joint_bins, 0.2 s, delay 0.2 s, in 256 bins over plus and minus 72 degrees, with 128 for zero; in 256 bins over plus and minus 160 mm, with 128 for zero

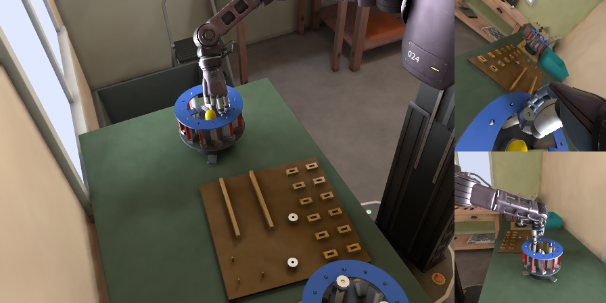R joints 75 68 -93 73 128 -60 -80, 480 -352 1028, 0 0 -100, 36 93 0, 17, tips 13 24 104, 20 53 105, 6 54 106, -8 34 52, -17 33 47. Torso joints 817. Base. Camera 890 504 1853, -29 -62 -73, -86 51 -9

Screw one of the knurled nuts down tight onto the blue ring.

132 134 122 143 102 146 174 3 129 131 127 128 127 127 127 127 127 128 128 127 128 128 127 128 128 128 128
